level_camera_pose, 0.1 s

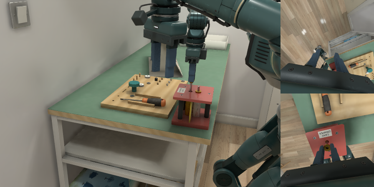R 200 338 969, 0 100 0, 29 0 96, 21. L 58 205 646, 0 100 1, -53 0 85, 46. Base. Camera 1310, 1 39 92, 100 -1 0
R550584492500600500529500596021 L515551411500600501447500585046 B500500500

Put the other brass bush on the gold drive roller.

R550586492500600500529500596015
